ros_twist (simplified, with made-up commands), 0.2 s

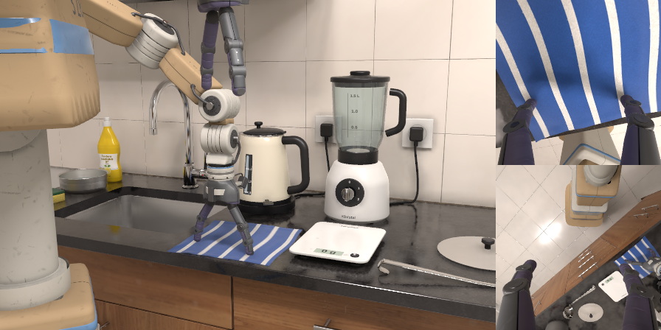R 283 -70 1247, 0 0 -100, 0 100 0, 126, tips 0 -74 146, 0 74 147. L 391 304 875, 0 0 -100, 55 -83 0, 126, tips 0 75 146, 0 -75 146. Camera 69 -765 1280, 33 92 -20, 94 -34 -2

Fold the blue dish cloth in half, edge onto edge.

right_twist: {linear: {x: 0.000, y: 0.000, z: 0.000}, angular: {x: 0.00, y: 0.00, z: 0.00}}
right_gripper: {position: 0.126}
right_thumb: {thumb_x: 0.000, thumb_y: 0.000, thumb_z: 0.000}
right_index: {index_x: 0.000, index_y: 0.000, index_z: 0.000}
left_twist: {linear: {x: -0.052, y: -0.042, z: -0.003}, angular: {x: 0.01, y: -0.01, z: -0.21}}
left_gripper: {position: 0.126}
left_thumb: {thumb_x: 0.000, thumb_y: 0.000, thumb_z: 0.000}
left_index: {index_x: 0.000, index_y: 0.000, index_z: 0.000}
